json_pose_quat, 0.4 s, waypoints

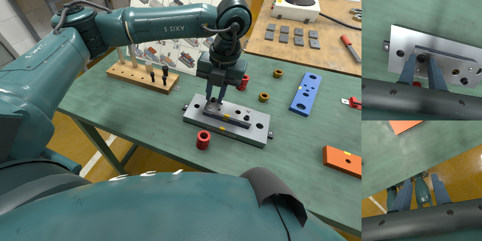R 309 -266 146, 0 0 -100, -23 -97 0, 36. L 456 83 74, 2 1 -100, 3 -100 -1, 23. Base. Head 24 52. Camera 98 31 409, 56 25 -79, 41 -91 0
{"right": {"position": [0.309, -0.266, 0.146], "rotation": [0.001, 0.993, -0.118, 0.002], "gripper": 0.036}, "left": {"position": [0.456, 0.083, 0.074], "rotation": [0.003, -1.000, -0.013, -0.008], "gripper": 0.023}, "base": [0.000, 0.000, 0.000], "head": [0.420, 0.909]}

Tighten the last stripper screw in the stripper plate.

{"right": {"rotation": [0.000, 0.993, -0.118, 0.001]}, "left": {"rotation": [-0.001, -0.892, -0.452, -0.009]}}
